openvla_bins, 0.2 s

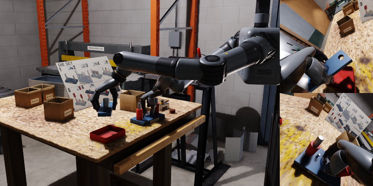R 40 104 1476, 0 97 23, -75 -15 64, 23, tips 17 26 123, 25 64 124, 6 65 124, -14 43 56. L -146 60 1246, 1 97 24, 100 0 -2, 48, tips 17 -13 124, 26 -78 125, 6 -77 124, -15 -77 121. Base. Camera 499, 0 -97 -24

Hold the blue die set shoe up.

128 128 128 128 128 128 21 128 128 128 128 128 128 128 128 128 128 128 128 128 128 128 128 128 128 87 128 128 128 128 128 128 128 128 128 128 128 128 128 128 128
